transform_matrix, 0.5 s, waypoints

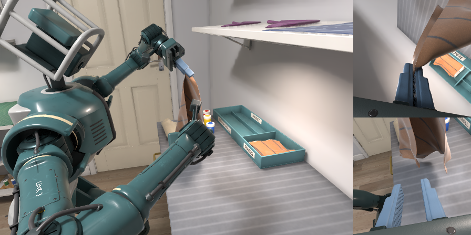R 390 -128 171, 3 86 -51, 100 -4 0, 26. L 436 29 336, 51 -60 -61, 6 73 -68, 2. Base. Camera 303 -709 498, 10 92 -39, 99 -13 -7
right matrix: 0.017 0.999 0.033 0.390 0.512 -0.037 0.858 -0.128 0.859 0.002 -0.512 0.171; gripper: 0.026
left matrix: -0.856 0.061 0.514 0.436 -0.309 0.735 -0.604 0.029 -0.414 -0.676 -0.610 0.336; gripper: 0.002
base: 0.000 0.000 0.000

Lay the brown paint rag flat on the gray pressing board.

right matrix: 0.037 0.997 0.062 0.386 0.551 -0.072 0.832 -0.122 0.834 0.003 -0.552 0.175
left matrix: -0.856 0.063 0.514 0.436 -0.309 0.735 -0.604 0.029 -0.415 -0.675 -0.609 0.336; gripper: 0.000
